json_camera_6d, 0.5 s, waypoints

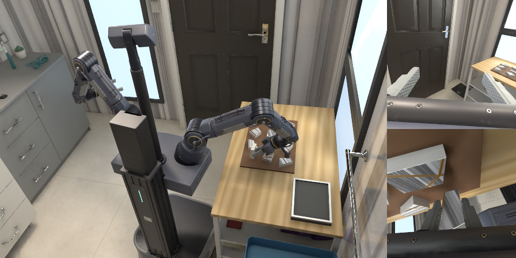R 334 126 1748, -62 44 65, -47 46 -75, 35. L -447 -258 1922, 86 -34 39, 51 49 -71, 110. Base. Camera 2060, -10 -76 -64
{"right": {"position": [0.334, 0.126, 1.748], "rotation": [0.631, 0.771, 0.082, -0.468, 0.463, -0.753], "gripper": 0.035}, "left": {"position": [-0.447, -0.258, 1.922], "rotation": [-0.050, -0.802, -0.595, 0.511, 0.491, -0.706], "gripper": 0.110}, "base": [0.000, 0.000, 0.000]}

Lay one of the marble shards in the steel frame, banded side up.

{"right": {"position": [0.364, 0.128, 1.682], "rotation": [0.776, 0.619, -0.123, -0.499, 0.483, -0.719], "gripper": 0.000}, "left": {"position": [-0.447, -0.257, 1.923], "rotation": [-0.051, -0.802, -0.595, 0.511, 0.491, -0.706], "gripper": 0.110}, "base": [0.000, 0.000, 0.001]}
